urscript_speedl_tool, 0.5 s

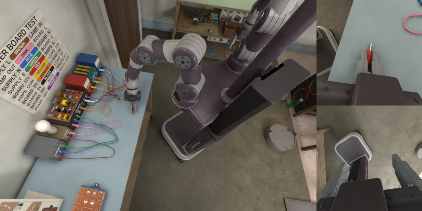R 530 646 764, 0 100 0, 97 0 24, 94. L -130 853 393, -2 86 -51, -100 0 5, 11. Base. Camera 872, 3 90 44, 100 -4 0

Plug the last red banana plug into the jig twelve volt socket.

speedl(in_tool([0.000, 0.000, 0.000, 0.00, 0.00, 0.00]), a=5) # right
rq_move(0) # right
speedl(in_tool([0.003, 0.000, -0.012, 0.00, 0.00, 0.00]), a=5) # left
rq_move(255) # left
set_base([0.000, 0.000, 0.000])
